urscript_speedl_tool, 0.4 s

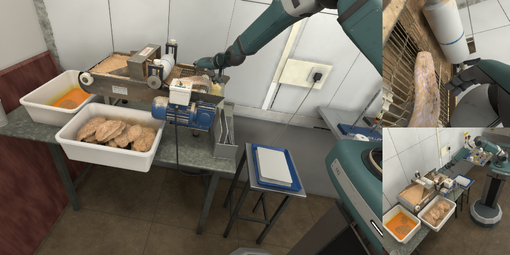R 111 387 913, 13 84 53, -85 -19 50, 90, tips 15 -6 125, 21 99 125, 4 100 126. Base. Camera 1465, 7 60 79, 99 -12 0

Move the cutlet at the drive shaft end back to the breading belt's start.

speedl(in_tool([0.005, -0.003, 0.015, -0.06, -0.05, 0.02]), a=5)
rq_move(9)
set_thumb([0.000, 0.000, 0.000])
set_index([0.000, 0.004, 0.000])
set_middle([0.000, 0.000, 0.000])
set_base([0.000, 0.000, 0.000])
